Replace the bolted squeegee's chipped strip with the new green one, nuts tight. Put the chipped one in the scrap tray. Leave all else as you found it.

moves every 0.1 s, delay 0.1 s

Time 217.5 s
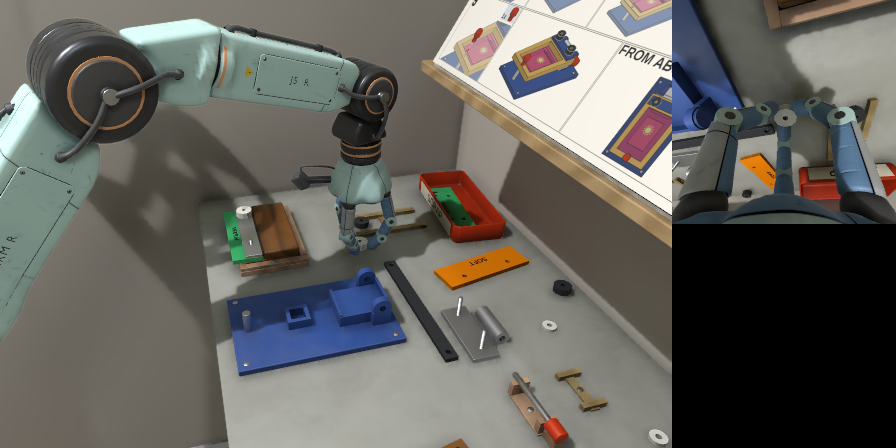C532 R509619432500600500540500592020t500485646i516510646m483510646e439539380

R474488500499456501500
R470497500499450501500
R470499500500449501500
R470499500500447501500
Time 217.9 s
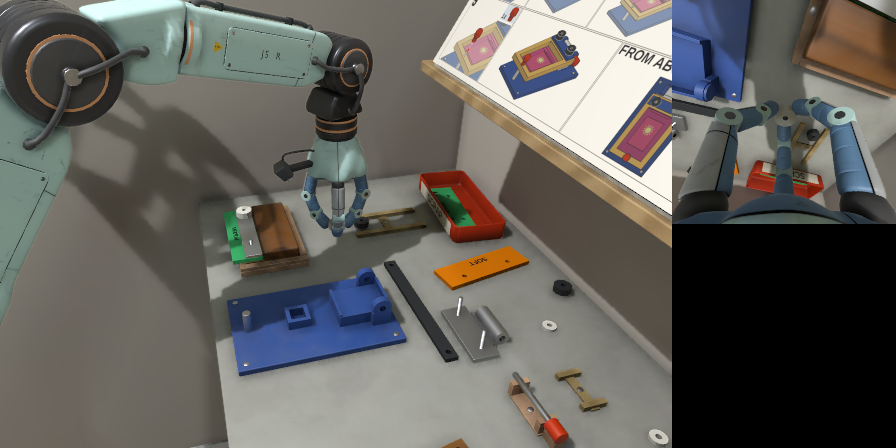C532 R497614433500600499476501597020t500485646i516510646m483510646e431533377

R470499500500447501500
R470499501500447501500
R470499501500447501500
R471499500500448500500
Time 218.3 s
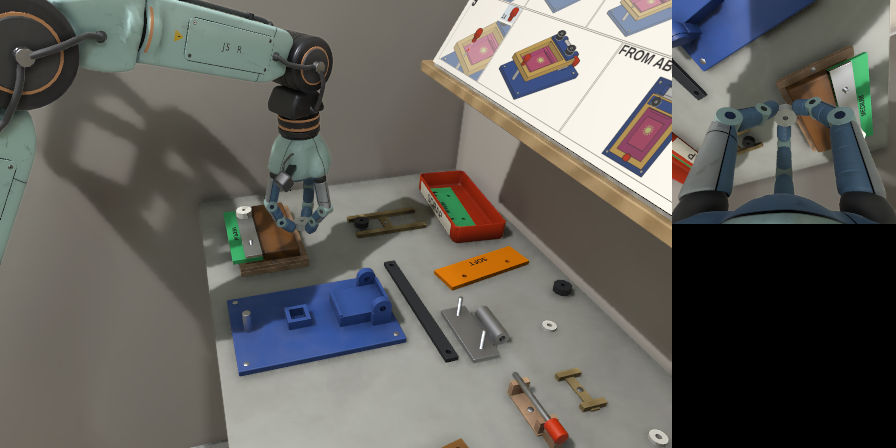C532 R484613433500600499413500550020t500485646i516510646m483510646e423528373

R471500500500449500500
R473501500500452501500
R475503500500455501500
R480503500500462501500
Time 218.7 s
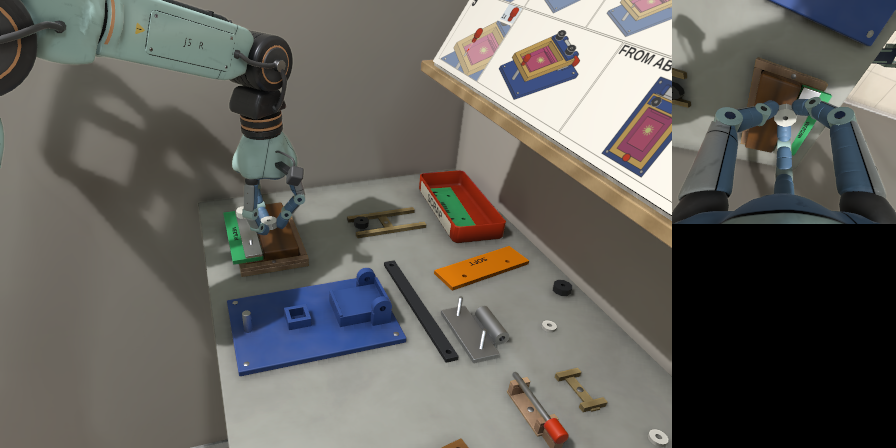C532 R473613433500600499401500485020t500485646i516510646m483510646e418526369

R482503500500467501500
R486503500500475500500
R489502500501481500500
R494501500500489501500
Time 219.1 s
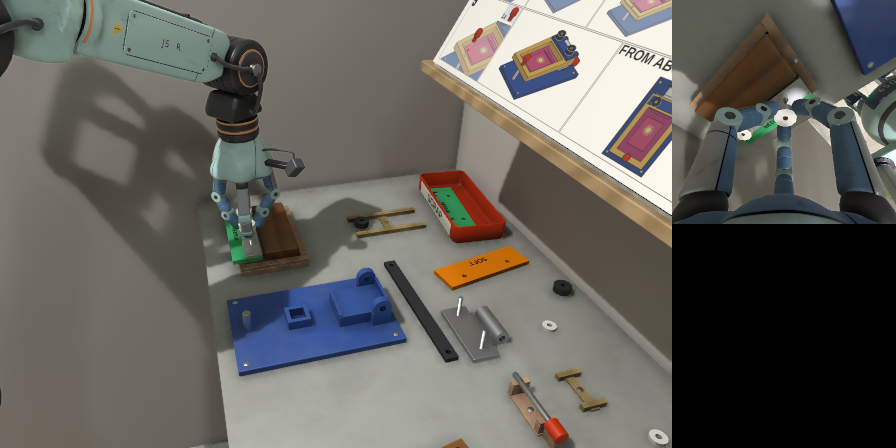C532 R465615434500600500421500439020t500485646i516510646m483510646e415524366

R498500500500496501500
hold
hold
R501500500
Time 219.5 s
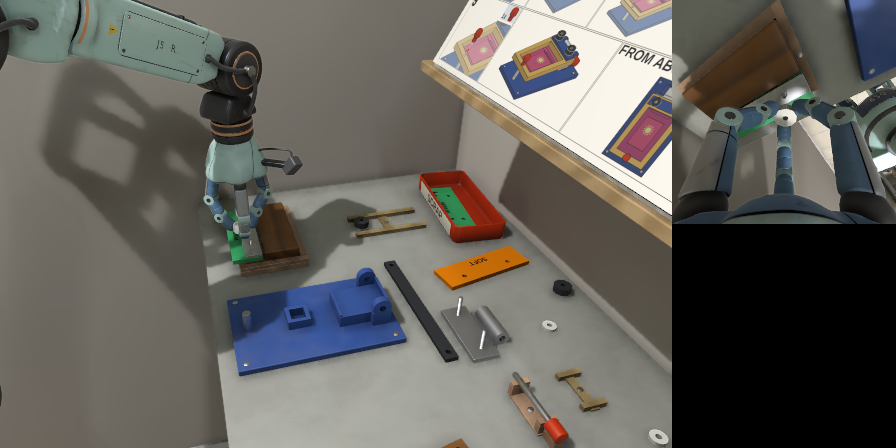C532 R463615434500600500428500431020t500485646i516510646m483510646e415524366

R503501500
R504502499
R504502499
R504503499500500499500
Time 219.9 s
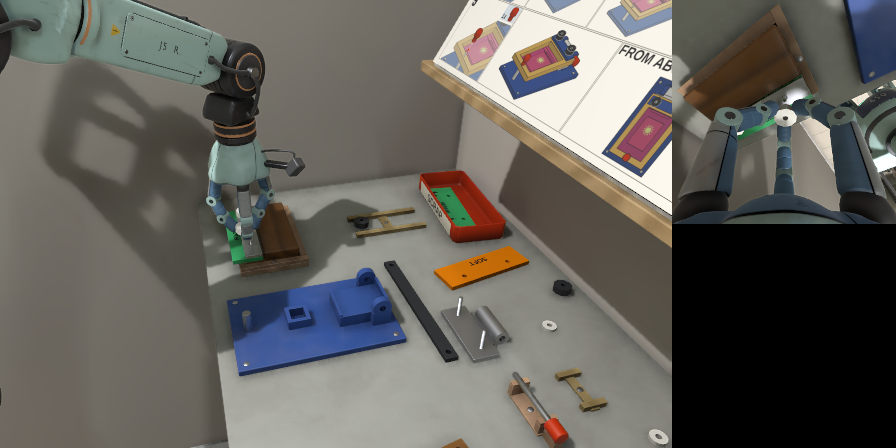C532 R465616433500600500427500431020t500485646i516510646m483510646e415524366

R504503500
R504503500
R503503500
R502503499
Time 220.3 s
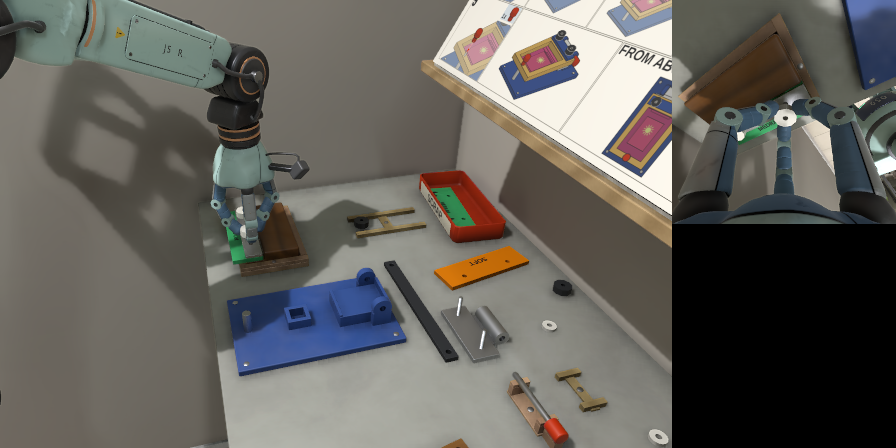C532 R466617433500600500427500431020t500485646i516510646m483510646e416524367

R501504500
R501504500
R500505500
R500505500
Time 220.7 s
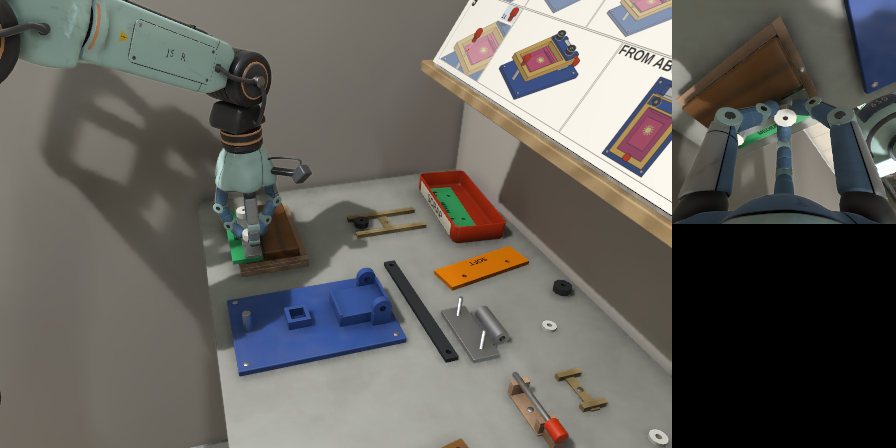C532 R467619433500600500427501431020t500485646i516510646m483510646e417525367

R500504500
R500503500
hold
R500500500
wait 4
Rt499511495i485492493m516491492
R500500500500508500500
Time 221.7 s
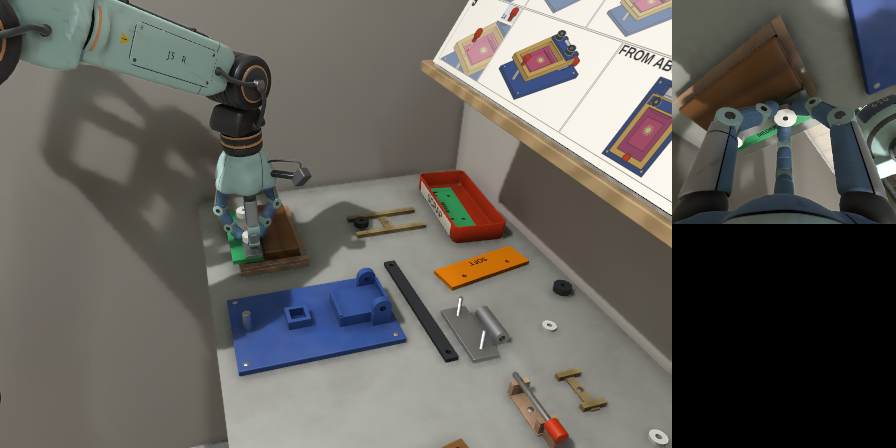C532 R467619433500600500427500431020t500485646i516510646m483510646e417525368

R500500499500530500500
R501501499500548500500
R500501499500555501500
R500501499500557501500
